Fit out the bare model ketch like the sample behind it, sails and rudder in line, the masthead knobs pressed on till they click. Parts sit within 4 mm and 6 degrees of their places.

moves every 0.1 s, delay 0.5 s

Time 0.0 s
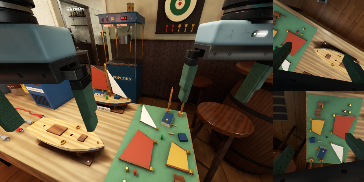C530 R537530293500600499400500499110e604504269 L466531278500600500400500501110e394503270 E500530

hold
R500498500e499504505 L500498500
R500492499e496509513 L500492499e503501507
R500485499e494506516 L500485499e505499511
R500479500e495493508 L500479500e505492509
R500473500e496481500 L500473500501500500500e506487505
R500473499501500500500e497478497 L500474499e506486504
R500477499e498479497 L500478499e504485502
R500480500e499479497 L500480500e503484501
R500479500e499478496 L500478500e503484501
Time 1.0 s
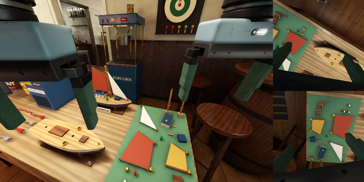C530 R537529293500600500400500499110e603510275 L466531279500600500400500501110e395507274 E500530

R500479500e499478496 L500479500e503484501
R500479500e499479497 L500479500e502483500
R500479500e499479497 L500479500e502482499
R500480500e499479497 L500480500e501482499
R500483501e500481497 L500484501e500482498
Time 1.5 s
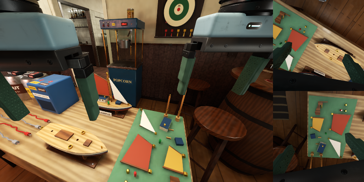C530 R537527296500600500400500499110e602511277 L467529282500600501400500501110e398511278 E500530

R500489502499500500500e501484497 L500489502499500500500e498485497
R500498502 L500497502
hold
hold
hold
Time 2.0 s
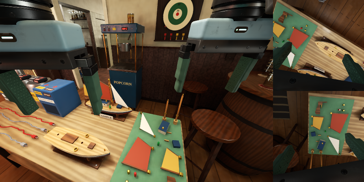C530 R537528301500600500400500499110e601512279 L467531286500600501400500501110e399514283 E500530

hold
hold
B500503499
B499508496
B499513493
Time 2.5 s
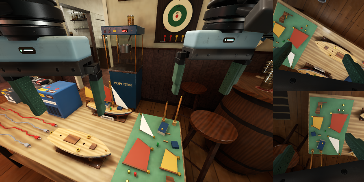C530 R537532303500600499400500499110e601512281 L467533288500600500400500501110e398515284 E500530

B498519490
L498500500 B498524488
B498529486
B498532484
B497534483
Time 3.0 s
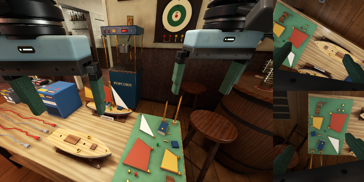C530 R537531303500600499400500499110e601512281 L466533288500600500400500501110e398515283 E500530

B497536482
B497536482
B498536482
B498534483
B498531484
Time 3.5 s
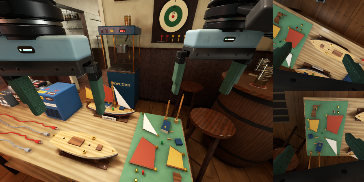C530 R537531303500600499400500499110e603512281 L466533288500600500400500501110e400515283 E500530

B498527486
B498524488
B498519491
B498513494
B499507496
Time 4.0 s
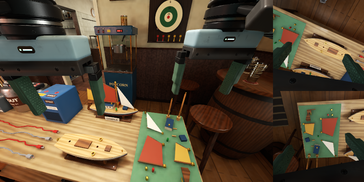C530 R537531303500600500400500499110e603512281 L466533288500600500400500501110e400515283 E500530

B500503498
B501504498
B502510496
B504516493
B505522491
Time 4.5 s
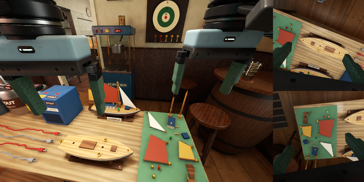C530 R537531303500600500400500499110e602512281 L467533288500600500400500501110e399515284 E500530

B505526490
B506530488
B507533486
B507535485
B507536485
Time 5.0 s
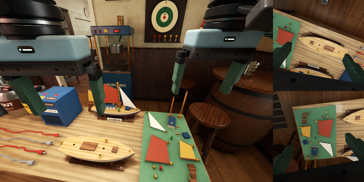C530 R537531303500600500400500499110e602512281 L466533288500600500400500501110e399515283 E500530

B507536486
B508535486
B507534486
B507531486
B506528488
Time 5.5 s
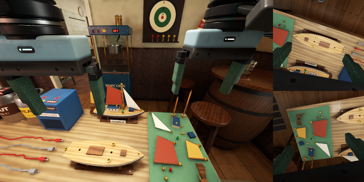C530 R537531303500600500400500499110e603512281 L466533288500600500400500501110e400515283 E500530

B505524490
B504519492
B503514494
B501508497
hold
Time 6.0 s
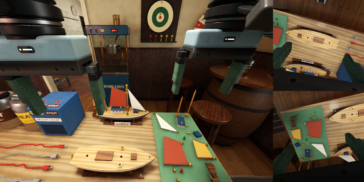C530 R537531303500600500400500499110e603512281 L466533288500600500400500501110e400515283 E500530

hold
hold
hold
hold
hold
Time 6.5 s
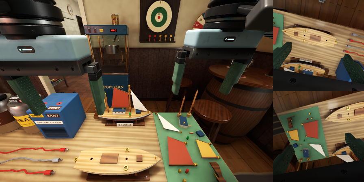C530 R537531303500600499400500499110e602512280 L467533288500600500400500501110e399515284 E500530

hold
hold
E492509
E478526
E467540
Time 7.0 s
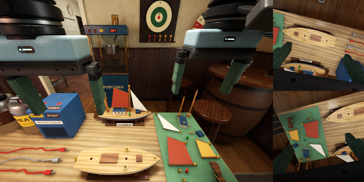C530 R537531303500600500400500499110e601512281 L466533288500600500400500501110e399515284 E500530

E470538
hold
hold
hold
hold
hold
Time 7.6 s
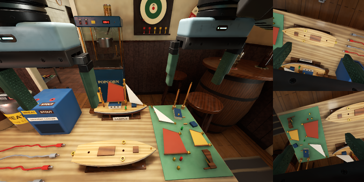C534 R532530306500600500400500492110e598511288 L462532287500600500400500494110e395513277 E496534

hold
R500501500500502501500 L499501499500499500500
R502509502502511503500e513497492 L497508494498494497500e489501491
R505518503504521506500e524499487 L493516488495487494460e476501481
R508524504505529509500e530507487 L487525483493479490460e463505469
R509527506506534510500e531512488 L482532480491474487460e456517463
R509530508506536511500e529515488 L477536482489471486460e454531461
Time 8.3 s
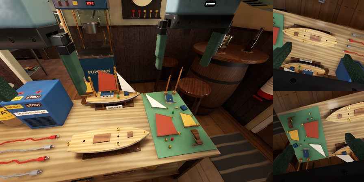C539 R527528309500600500401500486110e593509295 L459530285500600500401500487110e392511271 E492539

R509529509506535511460e527515487 L473535487489471486460e457537457
R511528510506535511460e525514487 L472532492490473488500e463536454
R512528510506536511460e522513487 L472528496492476489500
R513529511506536511463 L473523499493480491500
R514530513506536511500 L472522502493483492500
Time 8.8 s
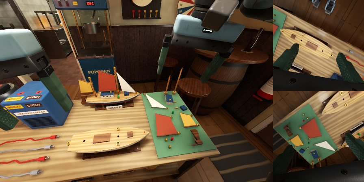C539 R530538311490599509404488526110e605511290 L454541278514599493409510459074e377515259 E492539

R515528515506536511500 L468523506493481491500
R516529515505536510500 L462526509493478490500
R517529515505536510500 L457526511493478490500
R517528516506536511500e505511498 L456525514492479491500
R518528518507535511500 L456523517493481491500
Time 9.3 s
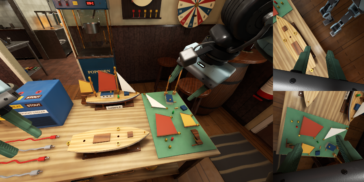C539 R536554316483594530445466576066e618519283 L439557274541591489442516420034e359533236 E492539

R518528518506534510500 L456522519494482492500
R518527517505531509500 L457520518494483493500
R518525517505530509500 L460518517494484493500
R519526519506532509500e496512507 L469514514496487495500
R521529521506535510500e494513509 L480510510497492497500
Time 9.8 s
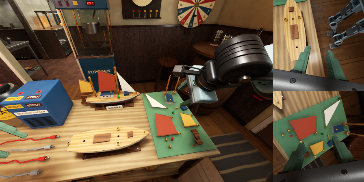C539 R544569324492587548510453588057e624527281 L419570279559581496479511403034e354544213 E492539

R522531522506535511500e494515509 L491505505499496499500
R523532523506536511500e492515510
R523532524506536510500 L500500500500500500500
R523532525507535510500 L500500500
R524535525506535510500 L500501500
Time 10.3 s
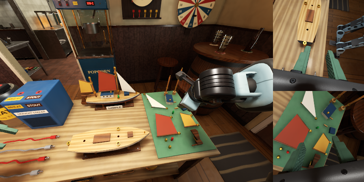C539 R554584334509582557564452559057e623534283 L398580288569572508510501400034e354546207 E492539

R524534527506535511500
R525535528507535511500
R525536529507535510500e484517512
R524536530506534510500
R523535530506534510500
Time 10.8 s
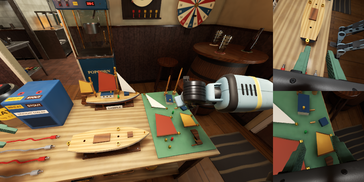C539 R566601347531580552593464500057e619544289 L395582290570571509513500401034e354546207 E492539

R522534529506532510500
R521532526505530509500
R516524520504523507500
R509516514503515505500
R504507507502507503500
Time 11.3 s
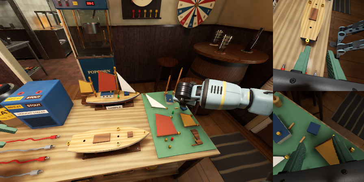C539 R579620362545582535577484438057e611554295 L395581289570571509513500401034e354546207 E492539

hold
hold
hold
R499505500500501500500
R497511500500502500500
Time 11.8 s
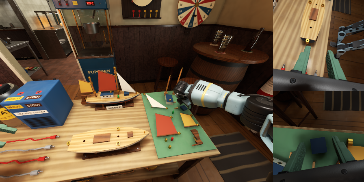C539 R589635374546586519540499409057e600563300 L395581289570571509513500401034e354546207 E492539

R497514500500502500500
R499513500
R500510500
R500507500500500500496
R500503500
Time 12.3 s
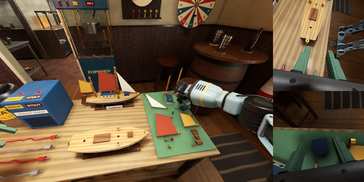C539 R589636375546587519538500408057e599564301 L395581290570571509513500401034e354546207 E492539

R500502500
R500501500500500500496
hold
R499500500500500500496
hold
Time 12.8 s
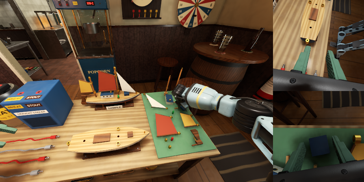C539 R588642375546587518537500407057e596568301 L395581289570571509513500401034e354546207 E492539

R500500500500500500496
hold
R500500500500500500496
hold
R500500500500500500496
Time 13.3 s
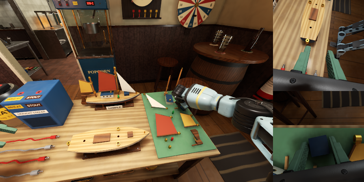C539 R588643375546587518536500407045e596568301 L395581289570571509513500401034e354546207 E492539

hold
R500500500500500500496
R500494500
R500485500
R496477498500498500500
R491474494500496500500
R482472488500493500500e515482497
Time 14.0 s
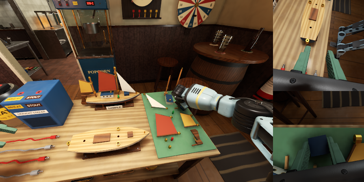C539 R588643375546587518536500407037e596568301 L395581289570571509513500401034e354546207 E492539

R474469484500490500500
R468467480500488500500
R465466479500486500500
R463468478499486500500
R461470477499485500500
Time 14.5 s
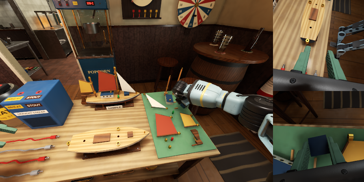C539 R585633373545587520541500409037e599564300 L395581289570571509513500401034e354546207 E492539

R459474476500484500500
R458479474500483500500e496489503
R456485473499483500500e490491506
R454489472499483500500e486494508
R453495472500482500500e484498509
